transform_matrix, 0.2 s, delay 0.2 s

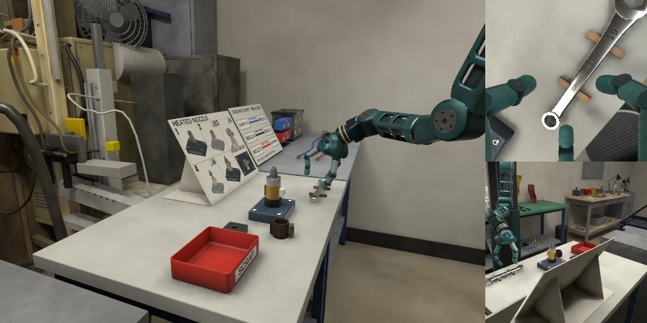R 561 -128 70, 35 2 -94, -87 -37 -33, 73, tips 0 -45 153, 39 22 153, -38 22 153. Base. Camera 46 781 369, 68 -70 -24, -72 -70 0
matrix: 0.359 -0.867 0.345 0.561 -0.927 -0.374 0.025 -0.128 0.108 -0.329 -0.938 0.070; gripper: 0.073; thumb: 0.000 -0.045 0.153; index: 0.039 0.022 0.153; middle: -0.038 0.022 0.153
base: 0.000 0.000 0.000

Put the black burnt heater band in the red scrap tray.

matrix: 0.357 -0.702 0.616 0.546 -0.912 -0.404 0.068 -0.063 0.202 -0.586 -0.785 0.090; index: 0.040 0.023 0.152
